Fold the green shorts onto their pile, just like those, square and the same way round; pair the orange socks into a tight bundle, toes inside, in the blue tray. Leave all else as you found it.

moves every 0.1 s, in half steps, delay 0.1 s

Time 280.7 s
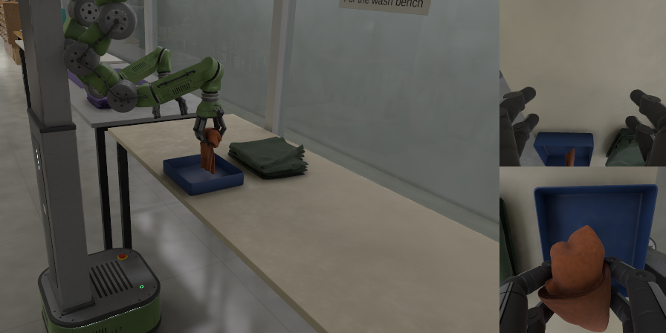C522 R472628625500600501417501445021t518479646i518515646m482515647r482486647e399588611 L421632719519594472583500555112t518564646i518436647m482436647r482564647e349599696

hold
hold
hold
hold
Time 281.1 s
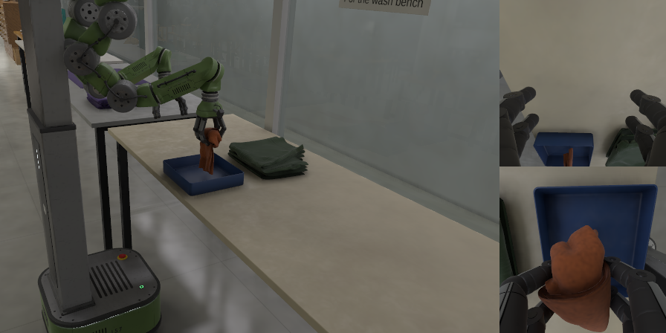C522 R472628625500600501417501445021t518479646i518515646m482515647r482486647e399588611 L421632718519594472583500555112t518564646i518436647m482436647r482564647e349599696

hold
hold
hold
hold
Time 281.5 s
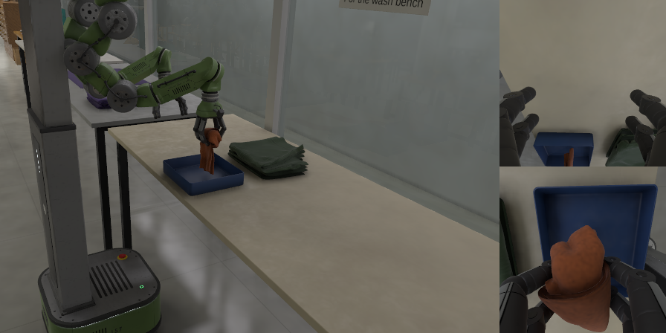C522 R472628625500600501417501445021t518479646i518515646m482515647r482486647e399588611 L421632719519594472583500555112t518564646i518436647m482436647r482564647e349599696

hold
hold
hold
hold
